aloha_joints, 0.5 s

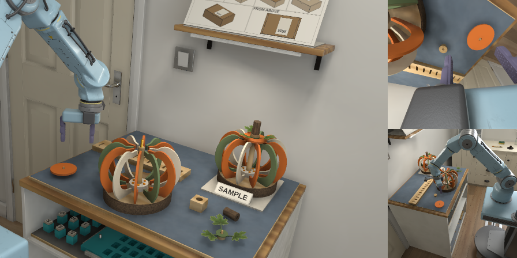R joints -24 39 -21 102 3 52 126, 559 81 149, -5 -3 -100, -58 81 0, 72. Torso joints 592. Base. Camera -264 -664 610, 85 41 -34, 47 -87 12
[-0.423, 0.681, -0.365, 1.785, 0.045, 0.910, 2.198, 1.00, 0.592, 0.000, 0.000, 0.000]

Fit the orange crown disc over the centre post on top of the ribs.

[-0.451, 0.853, -0.232, 1.691, 0.107, 0.738, 2.121, 1.00, 0.593, 0.000, 0.000, 0.000]
